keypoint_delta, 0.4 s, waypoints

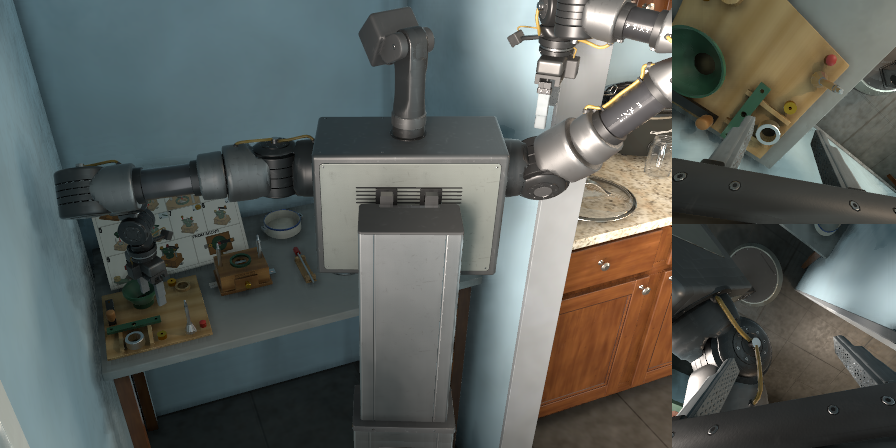R 407 556 1240, 0 100 0, 44 0 90, 110. L -496 1061 1310, 0 100 0, 72 0 -69, 66. Base. Camera 1201, -2 55 84, 100 3 0

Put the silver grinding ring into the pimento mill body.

R500500500 L444559459479499483518500514 B500500500
